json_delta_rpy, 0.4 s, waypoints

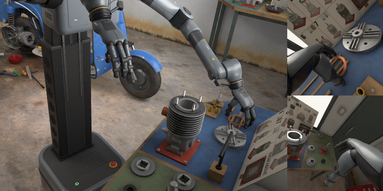R 475 -134 344, 13 -1 -99, 98 -13 13, 96, tips 17 -13 122, 29 106 123, 6 107 125, -18 107 121. L 647 395 16, 1 -4 -100, -100 -3 -1, 82, tips 16 3 124, 28 -96 125, 6 -96 124, -13 -40 67. Base. Camera 1098 -606 755, -60 58 -55, 65 76 9

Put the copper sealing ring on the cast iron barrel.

{"right": {"position": {"x": 0.5, "y": 0.3, "z": -0.3}, "thumb": {"thumb_x": -0.1, "thumb_y": 0.1, "thumb_z": 0.0}, "index": {"index_x": 0.0, "index_y": -0.1, "index_z": 0.0}, "middle": {"middle_x": 0.0, "middle_y": -0.1, "middle_z": 0.0}, "ring": {"ring_x": 0.0, "ring_y": -0.1, "ring_z": 0.0}}, "left": {"position": {"x": -0.1, "y": -0.4, "z": -2.1}, "rotation": {"roll": -0.1, "pitch": 0.2, "yaw": 0.0}, "grip": 0.76, "thumb": {"thumb_x": 0.2, "thumb_y": -1.6, "thumb_z": 0.0}, "index": {"index_x": -0.6, "index_y": 5.9, "index_z": -0.1}, "middle": {"middle_x": 0.0, "middle_y": 8.5, "middle_z": 0.2}, "ring": {"ring_x": -0.2, "ring_y": 0.0, "ring_z": 0.1}}}
